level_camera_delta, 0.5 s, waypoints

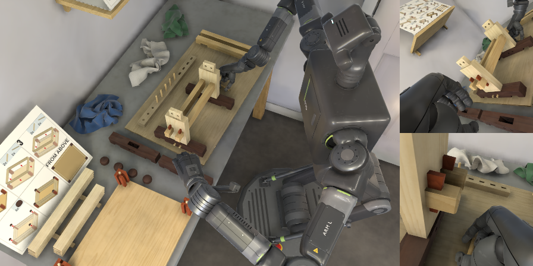R 65 1198 1041, -24 91 -32, -81 0 59, 7, tips 15 31 124, 15 62 125, 6 44 74, -10 40 66, -21 39 60. L -68 1032 547, -24 90 37, 19 42 -89, 26, tips 15 -27 125, 21 -68 126, 4 -67 125, -12 -68 121, -27 -70 109. Base. Camera 1223, -3 83 55, 100 3 0

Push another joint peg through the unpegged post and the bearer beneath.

R505500506500500500501t500500500i500501500m500500500r500500500l500500500 L500500500500500500500t500500500r500501500l499500500 B500500500
